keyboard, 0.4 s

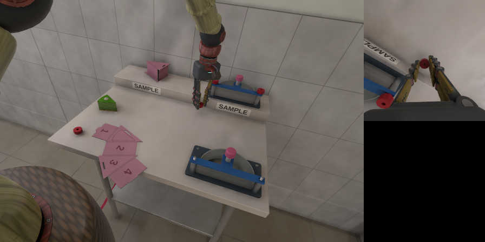R 118 454 675, 0 100 1, -93 1 -36, 27. Camera 515, 5 64 77, 100 -8 0

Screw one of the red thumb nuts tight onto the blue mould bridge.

> a11 r17 s80 q23 x27
